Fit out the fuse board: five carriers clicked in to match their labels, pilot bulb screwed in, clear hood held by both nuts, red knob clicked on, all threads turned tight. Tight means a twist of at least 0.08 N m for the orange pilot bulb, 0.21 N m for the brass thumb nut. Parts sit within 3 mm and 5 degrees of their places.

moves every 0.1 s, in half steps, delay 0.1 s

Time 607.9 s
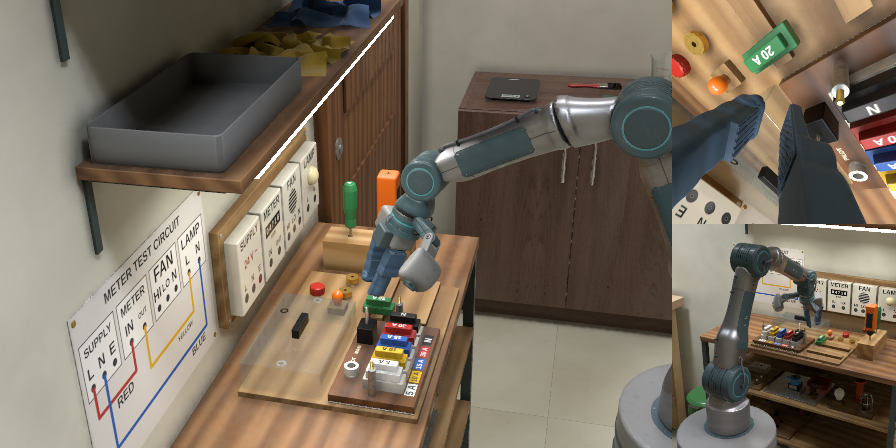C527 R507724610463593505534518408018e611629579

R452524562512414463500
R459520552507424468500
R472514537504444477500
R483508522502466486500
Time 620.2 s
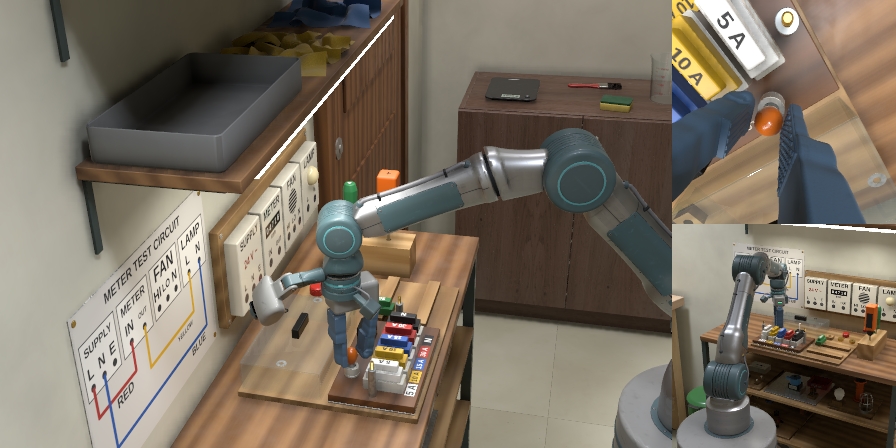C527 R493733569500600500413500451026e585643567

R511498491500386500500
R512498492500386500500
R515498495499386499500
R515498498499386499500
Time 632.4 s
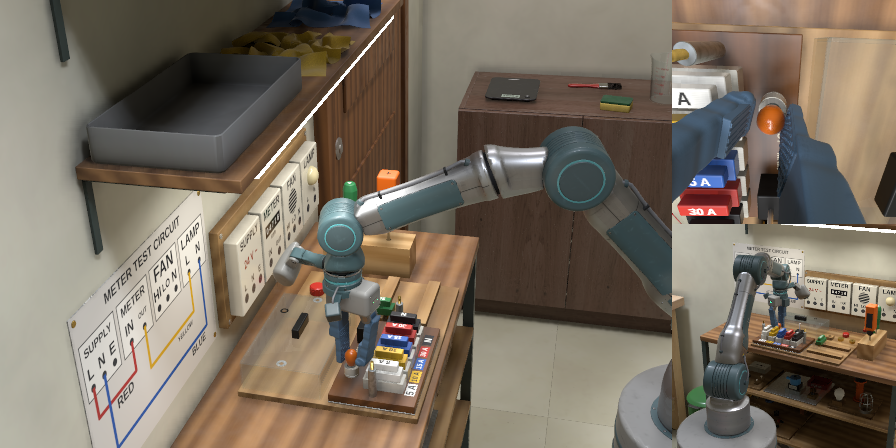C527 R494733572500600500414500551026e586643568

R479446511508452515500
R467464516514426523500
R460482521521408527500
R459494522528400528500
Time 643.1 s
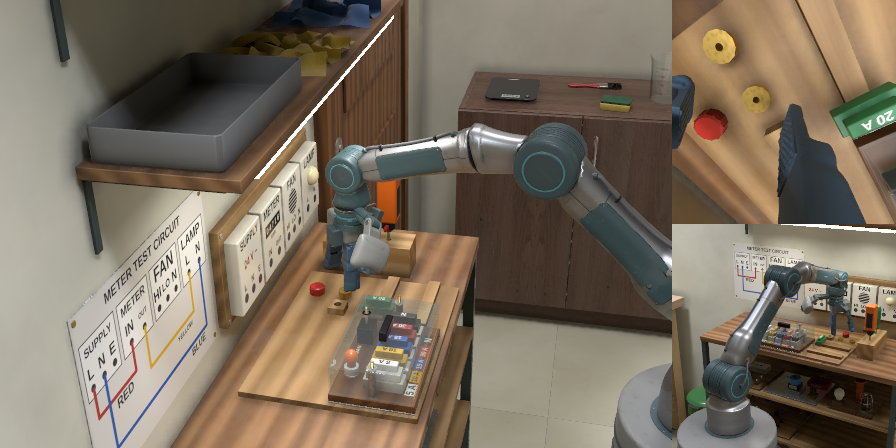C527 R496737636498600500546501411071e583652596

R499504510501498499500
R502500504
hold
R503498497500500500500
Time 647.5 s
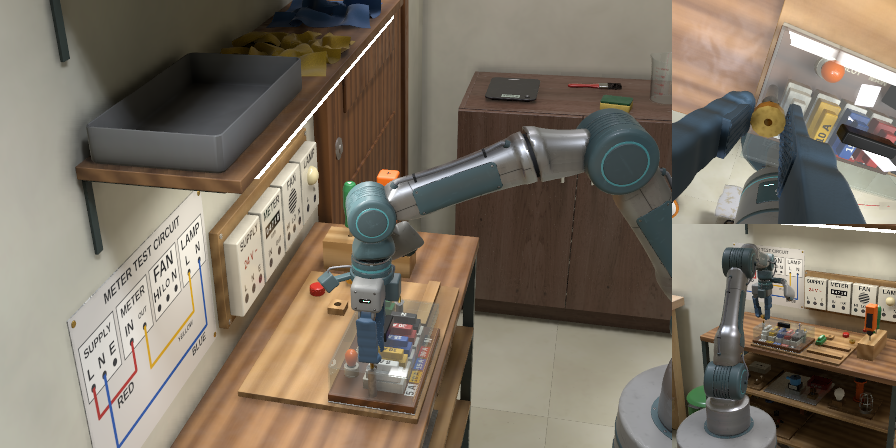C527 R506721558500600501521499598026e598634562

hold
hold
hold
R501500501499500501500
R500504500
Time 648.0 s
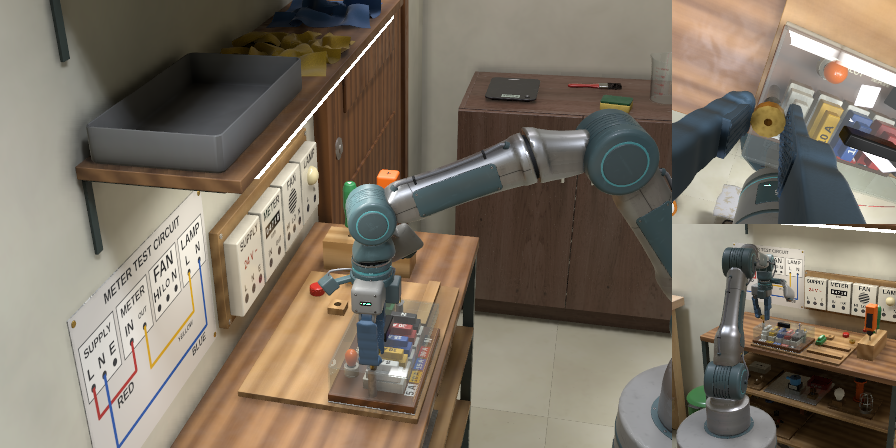C527 R506722558500600500520499598026e598634562

R501506499499500501500
R501506499
R503504500
R503504500
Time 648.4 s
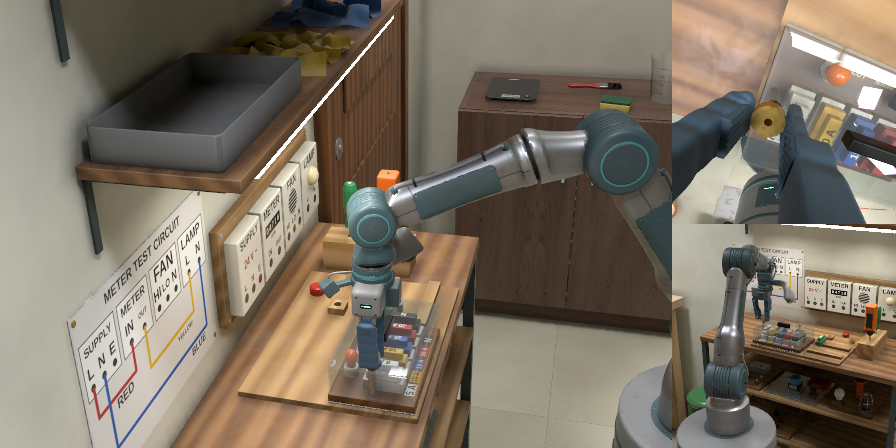C527 R505723558500600500520500598026e598634562

hold
hold
hold
R501502499
R501506499
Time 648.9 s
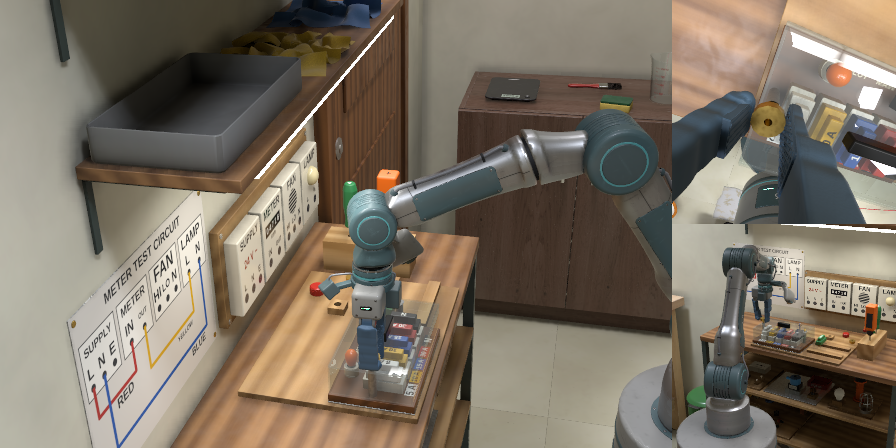C527 R506724558500600500520500598026e598635562

R503508500
R503506500500508500500
R506502497500548500500
R511502494499590501500
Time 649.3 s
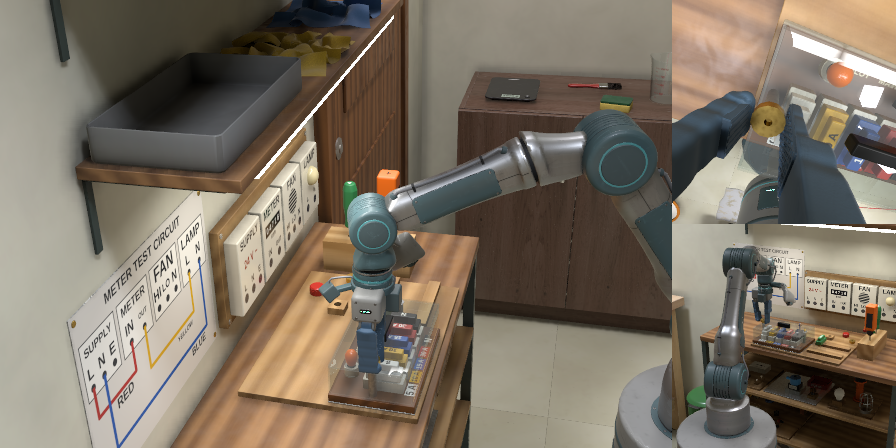C527 R506726558500600500525500597026e597635562

R512502489499616501500
R511500488499620499500
R509500487497620500500
R506500484497620500500
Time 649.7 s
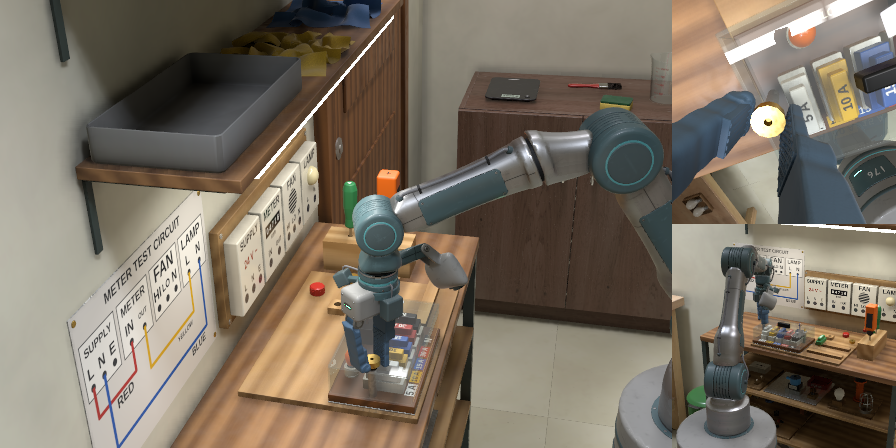C527 R507726557499600501582500558026e599634562

R503500484497620500500
R501500484497620500500
R498500485496620502500
R495500485496620502500
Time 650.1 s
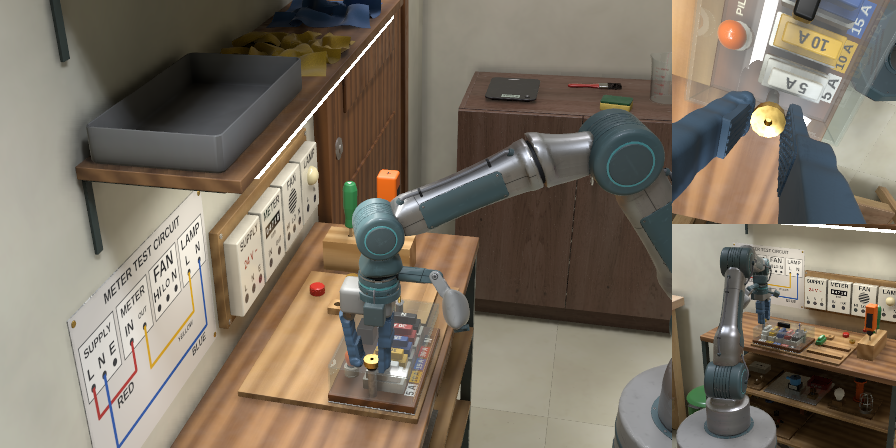C527 R508726554500600501594500466026e599634561

R492500488496620502500
R491500489499620501500
R488500492499620501500
R488500495497620503500
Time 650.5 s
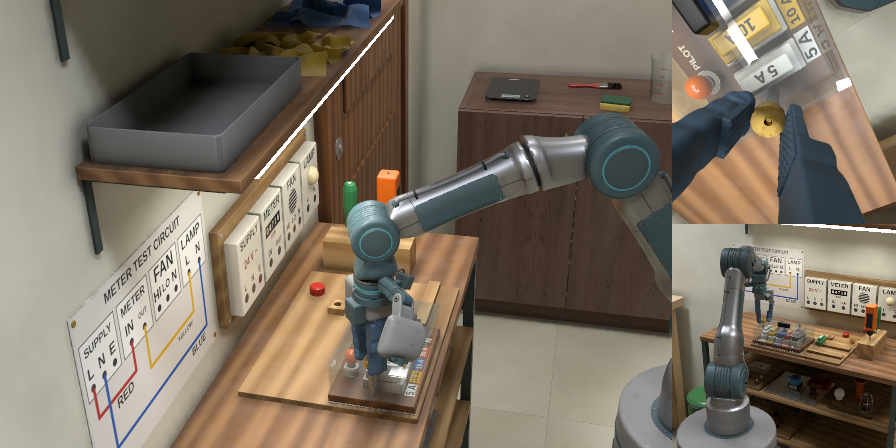C527 R506726552500600501536500407026e597635560

R487500496497620503500
R487500499497620503500
R489500503499620501500
R490500505499620501500
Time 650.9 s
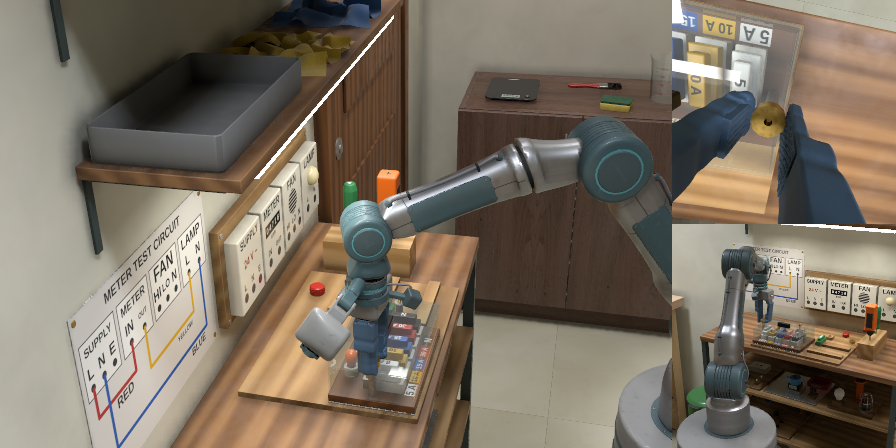C527 R503726552500600500453500412026e595636560

R493500507500620503500
R495500509500620503500
R498500511499622501500
R499500510499614501500
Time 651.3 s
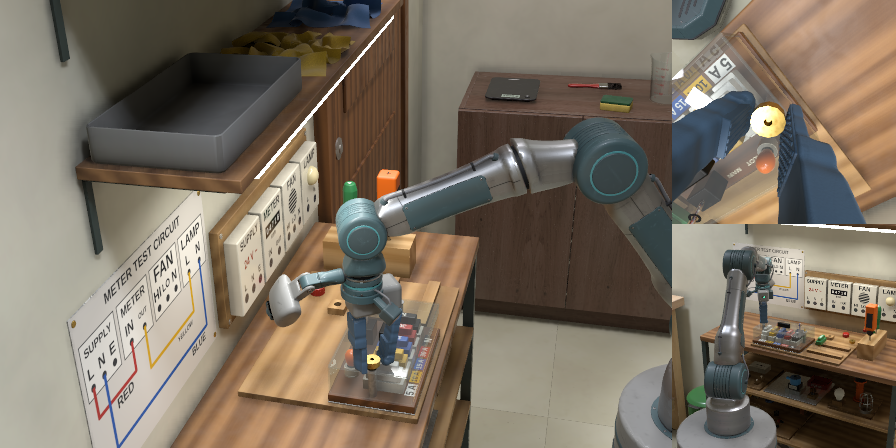C527 R502726554500600500403500477026e594637561

R500500506500574503500
R501500501501530501500
hold
hold
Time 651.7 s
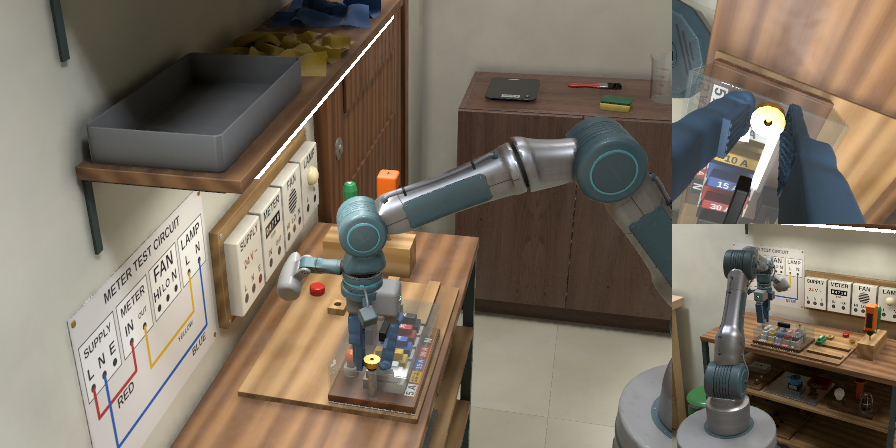C527 R502726556500600500402500520026e594637562

R500500497500500500510
R500500497500500500508
hold
hold
R504496501501498501500
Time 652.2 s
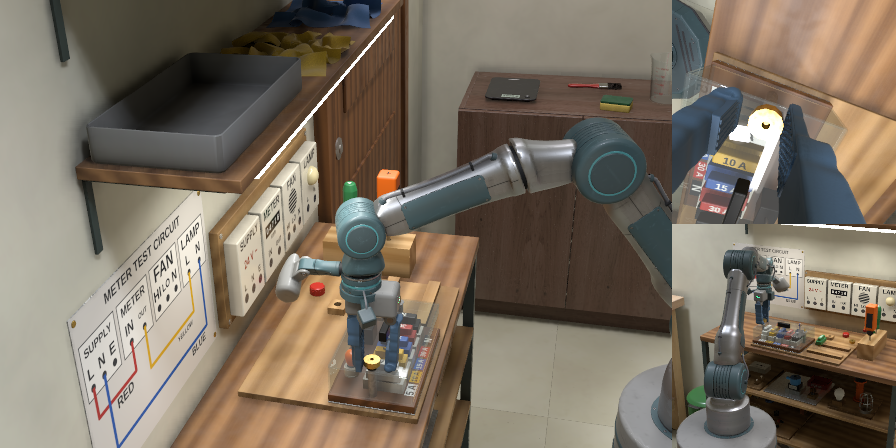C527 R501726555500600500402500520035e593637561

R500494500501482501500
R497492494500462500500
R498492490500428500500
R502494486500400500500
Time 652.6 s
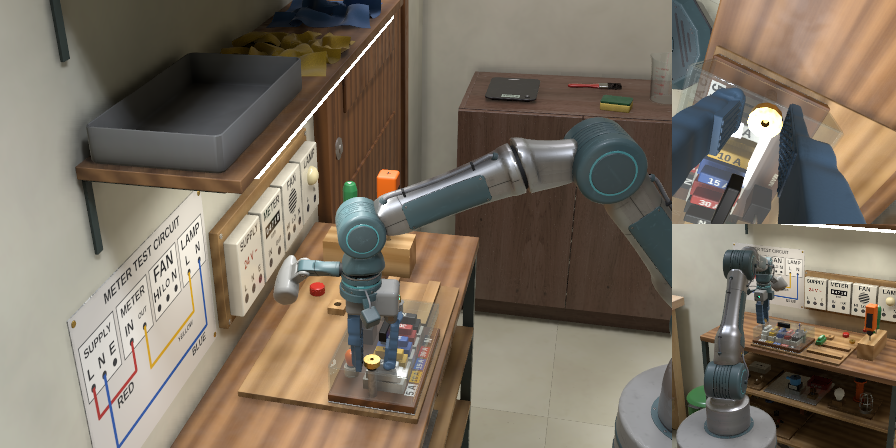C527 R501726555499600500401499512034e593637561

R506496484500384500500
R511498485500382500500
R514498488500382500500
R517496491500382500500
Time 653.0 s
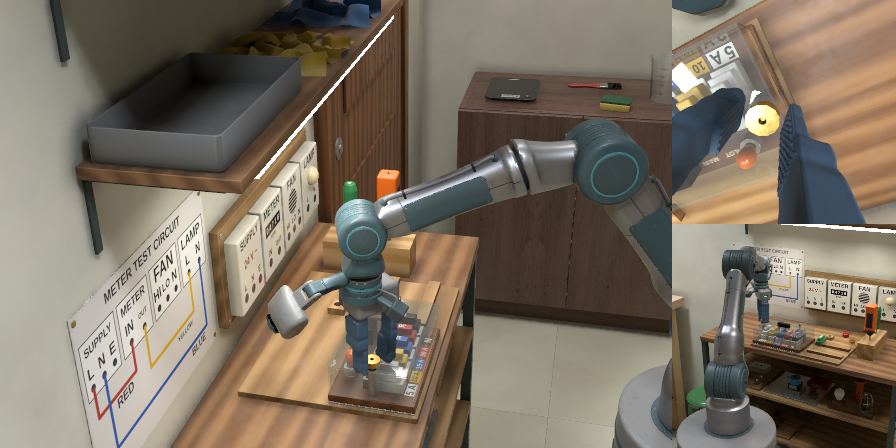C527 R501725552500600500423500436034e594637560

R517498493500382500500
R517498496500382500500
R518498500500382500500
R519498503500382500500
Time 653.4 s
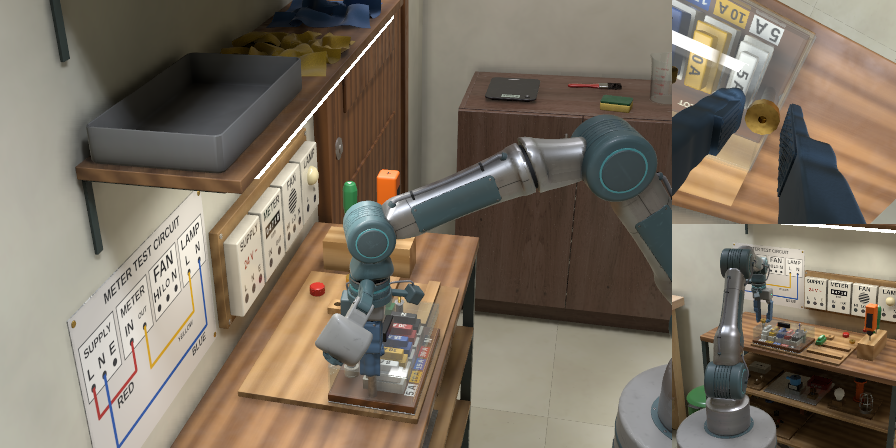C527 R504725550499600500486500401034e597635560

R517498508501382499500
R515498511501382499500
R512496514501382499500
R511498515501384499500
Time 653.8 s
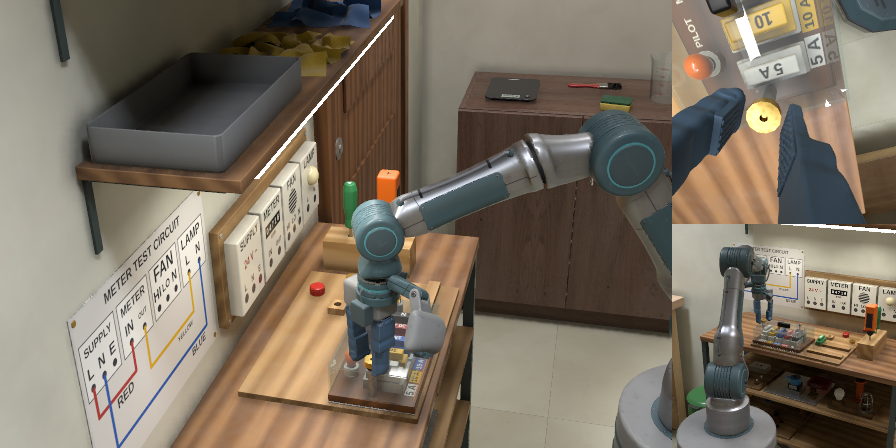C527 R507725551499600500565500424034e599634560

R508498515501384499500
R505498515501388501500
R499498513501414501500
R498498509500448500500
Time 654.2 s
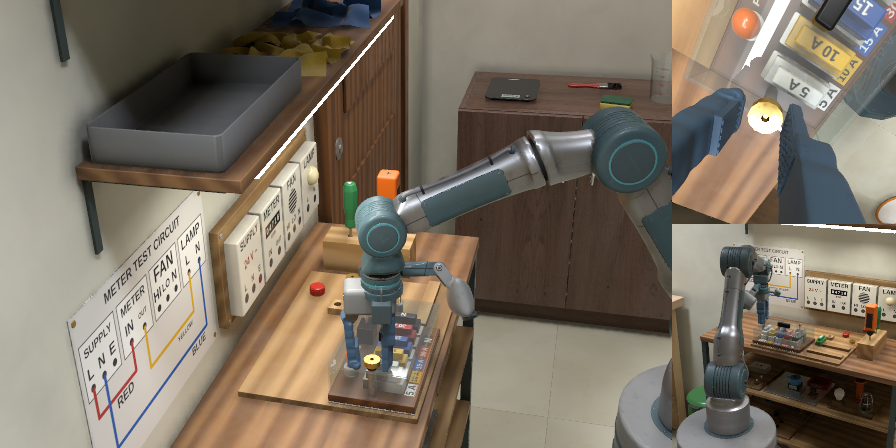C527 R509725554499600499600501508034e600633561

R497500503501478499500
hold
hold
hold
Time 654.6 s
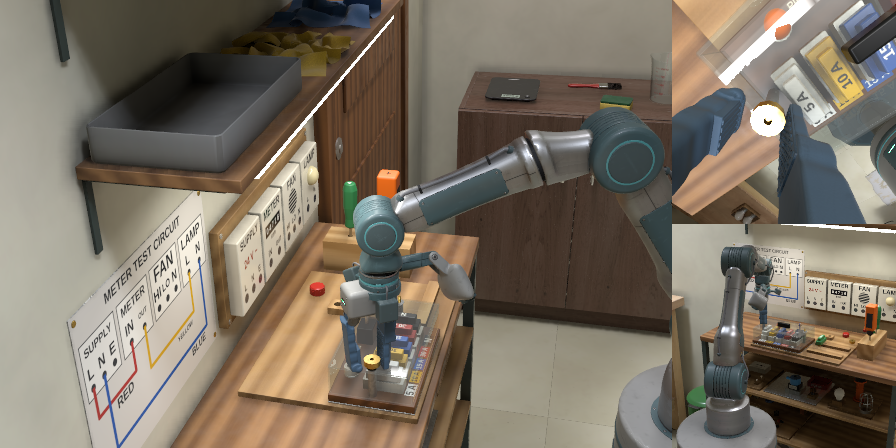C527 R508726556500600500595500531034e599634562

R503496500500500500486
hold
hold
hold
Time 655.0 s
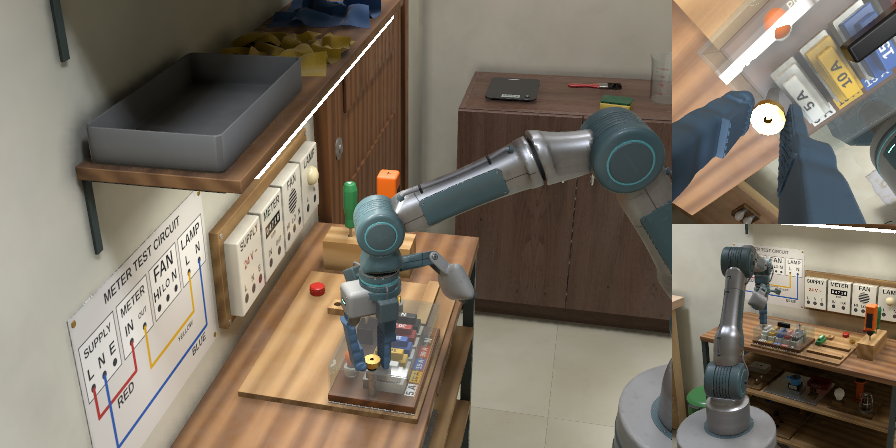C527 R508725555500600500595500531026e600634562

R503498500500508500500
R503498494499548501493
R502498489499590501504
R501498487499614501500
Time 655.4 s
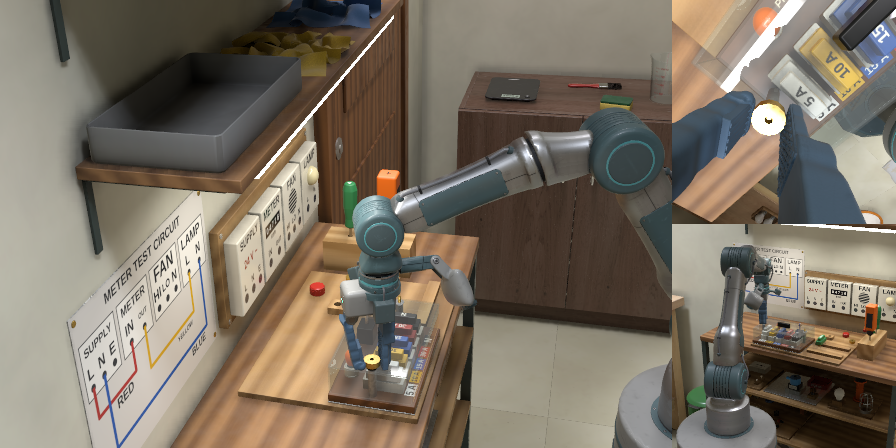C527 R508725555500600500600500510026e599634561

R498498487499618501500
R495498488499620501500
R494498489499620501500
R492498490499620501500
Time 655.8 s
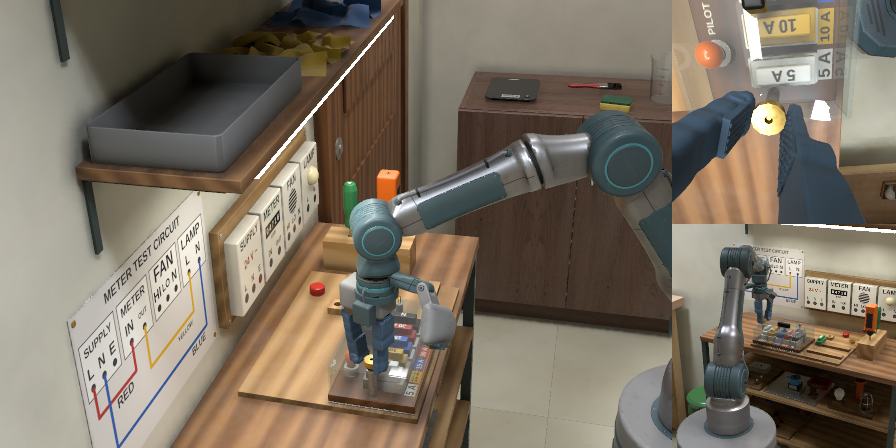C527 R507725552500600500580500440026e598634560

R491498492499620501500
R490498496499620501500
R489498498500620503500
R492498500500620503500
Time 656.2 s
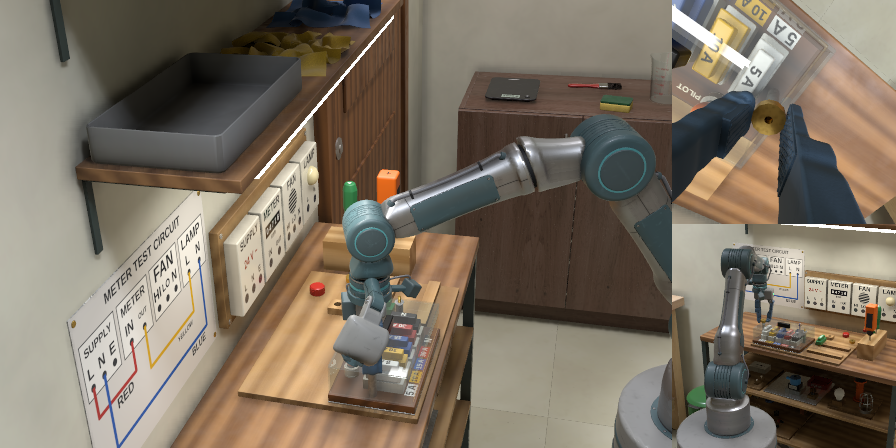C527 R504726552500600500496500400026e596636560

R492498503500618503500
R493498505499618501500
R495498506499620501500
R496498507499620501500
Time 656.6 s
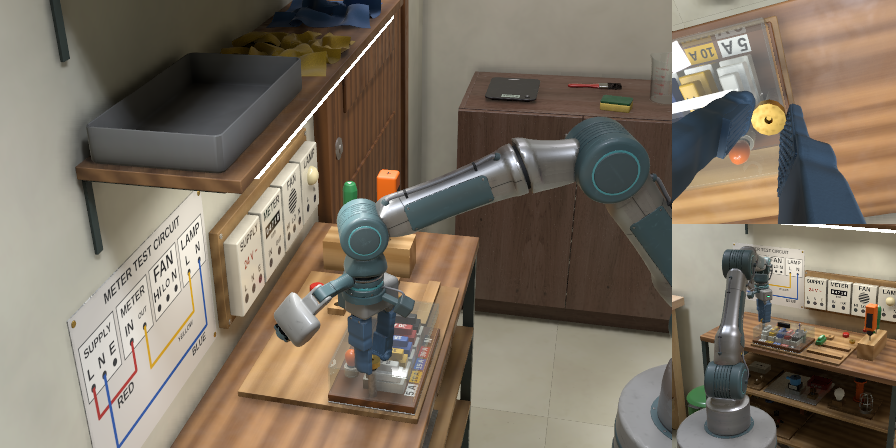C527 R502726553500600500422500437026e594637560

R498498509500620503500
R500498508501620501500
R503498508500620500500
R506498508499620501500
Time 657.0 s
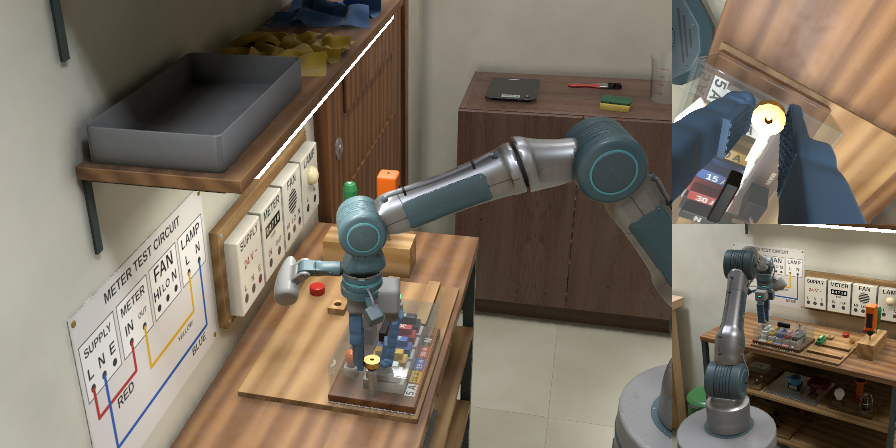C527 R502726556500600500402500518026e594637561

R507498507500620500500
R509498505500620500500
R510498504500612500500
R507498501500572500500
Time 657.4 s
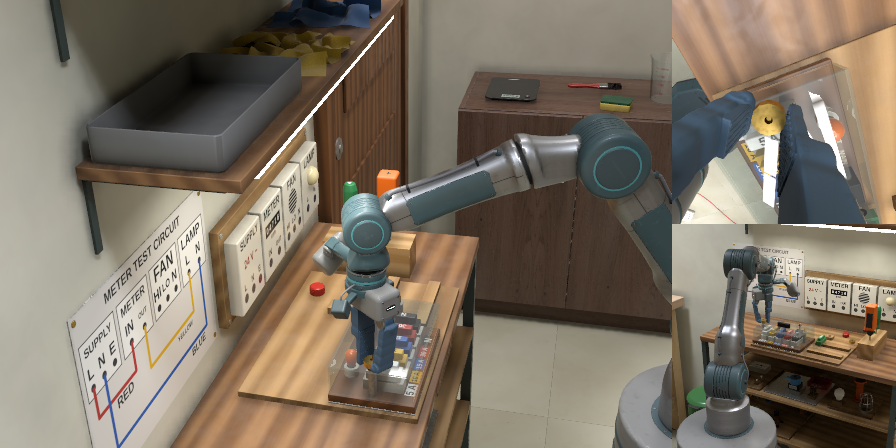C527 R503726558499600500440500580026e595636562

R501498499500528500500
R500498497
hold
R500498497499500501510
R500498497499500501508
hold
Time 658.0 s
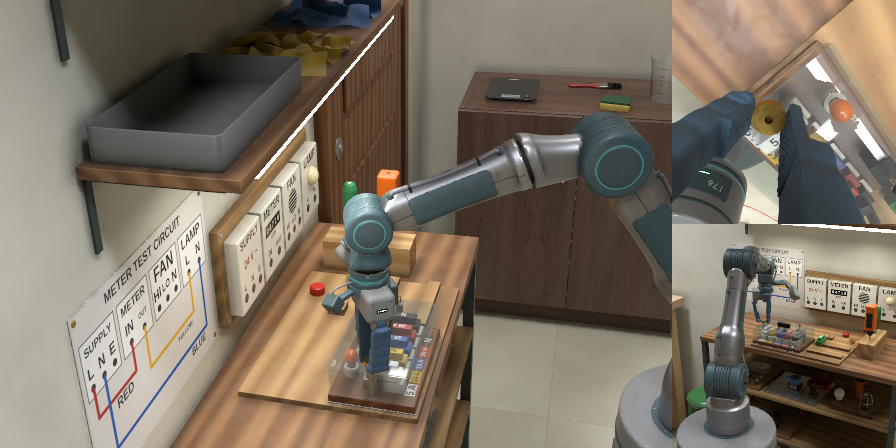C527 R504726558500600500469500595026e596636562

hold
R500498497500496500500
R497496500500482500500
R494496500500460500500
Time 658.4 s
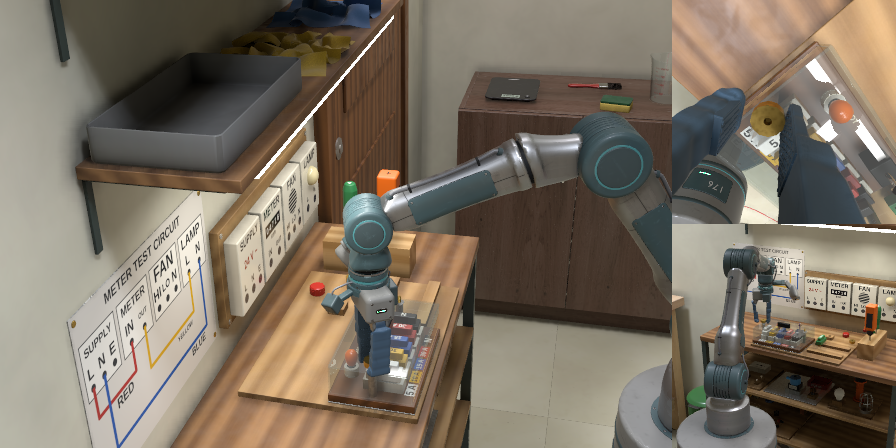C527 R504726558500600500468500595034e596636562

R491496498500426500500
R491498492500394500500
R491498486500378500500
R493498483500376500500
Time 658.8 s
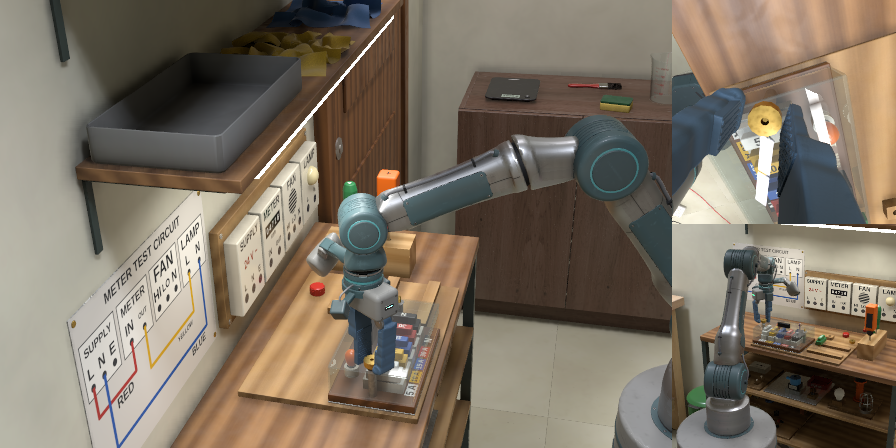C527 R502726557500600500428500569034e594637562

R496496483499376501500
R501496484500376503500
R506496484500378503500
R509498484500378500500
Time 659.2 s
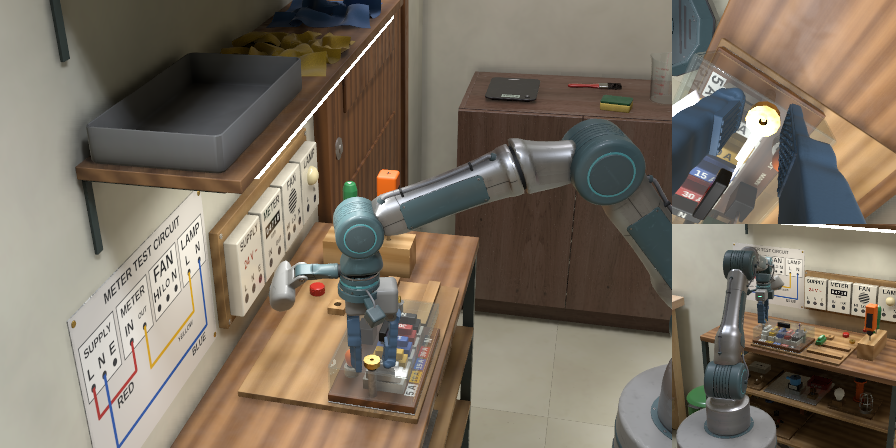C527 R501726554500600500401500487034e593638561

R511498485500376500500
R514498488500376500500
R519496490500376500500
R518498495500378500500
